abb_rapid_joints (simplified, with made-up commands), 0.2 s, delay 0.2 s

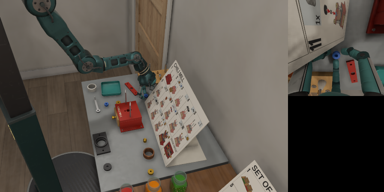R joints 6 17 67 -32 -58 -125, 513 -97 18, 0 0 -100, -64 77 0, 33, tips 0 -25 153, 21 12 152, -21 12 152. Torso joints 812. Base. Camera -179 -985 1025, 45 59 -67, 81 -59 3
MoveAbsJ [6.1,16.9,67.3,-32.1,-57.5,-125.0], v10, fine, tool0;
g_MoveTo 32.7;
Set_thumb [0.0,-24.8,152.6];
Set_index [21.4,12.4,152.2];
Set_middle [-21.2,12.2,152.3];
Set_torso [812.2];
Set_base [0.0,0.0,0.0];

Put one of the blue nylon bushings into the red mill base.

MoveAbsJ [6.1,16.9,67.4,-32.1,-57.5,-125.0], v10, fine, tool0;
g_MoveTo 22.2;
Set_thumb [0.0,-18.1,152.6];
Set_index [17.4,10.4,152.2];
Set_middle [-17.2,10.2,152.3];
Set_base [-0.1,0.0,0.0];
